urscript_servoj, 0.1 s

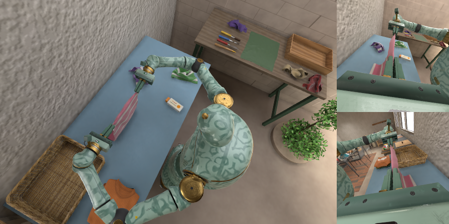R joints 90 49 -76 87 -45 66 -91, 555 -111 327, 1 98 -22, 100 -1 -1, 4. L joints 91 52 -77 84 -44 72 -96, 556 145 329, 0 -98 -22, -100 0 0, 4. Torso joints 276. Base. Camera 256 322 1148, 9 -43 -90, -90 -43 12
servoj([1.5771, 0.8620, -1.3197, 1.5146, -0.7810, 1.1569, -1.5848]) # right
rq_move(246) # right
servoj([1.5915, 0.9132, -1.3356, 1.4710, -0.7624, 1.2583, -1.6763]) # left
rq_move(246) # left
set_torso([0.276])
set_base([0.000, 0.000, 0.0000])

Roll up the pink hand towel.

servoj([1.5122, 0.9324, -1.3427, 1.6387, -0.7183, 1.0720, -1.6321]) # right
rq_move(253) # right
servoj([1.5040, 0.9878, -1.3225, 1.5993, -0.7289, 1.1860, -1.7060]) # left
rq_move(255) # left
set_base([0.000, 0.000, -0.0002])
